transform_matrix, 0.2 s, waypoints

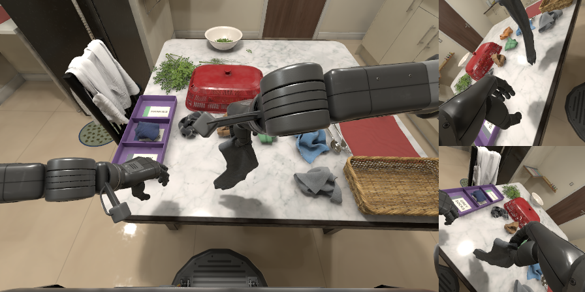R 345 -41 302, 0 0 -100, 96 28 0, 0, tips 14 43 122, 18 59 126, 4 56 125, -12 51 122, -28 53 109. L 302 180 146, 0 0 -100, -77 64 0, 40, tips 15 -19 124, 21 -74 125, 4 -74 125, -13 -75 121, -28 -77 110. Base. Head 0 52. Camera 76 1 646, 60 0 -80, 0 -100 0
right matrix: -0.278 0.960 -0.001 0.345 0.960 0.278 0.000 -0.041 0.000 -0.001 -1.000 0.302; gripper: 0.000; thumb: 0.014 0.043 0.122; index: 0.018 0.059 0.126; middle: 0.004 0.056 0.125; ring: -0.012 0.051 0.122; little: -0.028 0.053 0.109
left matrix: -0.640 -0.768 -0.003 0.302 -0.768 0.640 -0.002 0.180 0.004 0.000 -1.000 0.146; gripper: 0.040; thumb: 0.015 -0.019 0.124; index: 0.021 -0.074 0.125; middle: 0.004 -0.074 0.125; ring: -0.013 -0.075 0.121; little: -0.028 -0.077 0.110
base: 0.000 0.000 0.000
head: 0.001 0.906

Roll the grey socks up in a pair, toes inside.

right matrix: -0.286 0.958 -0.001 0.344 0.958 0.286 0.000 -0.040 0.001 -0.001 -1.000 0.302; thumb: 0.019 0.068 0.110; index: 0.019 0.040 0.118; middle: 0.004 0.048 0.121; ring: -0.012 0.052 0.122
left matrix: -0.640 -0.768 -0.002 0.301 -0.768 0.640 -0.003 0.179 0.003 0.000 -1.000 0.147; index: 0.021 -0.075 0.125; middle: 0.004 -0.075 0.125
base: 0.000 -0.001 0.000
head: -0.001 0.904
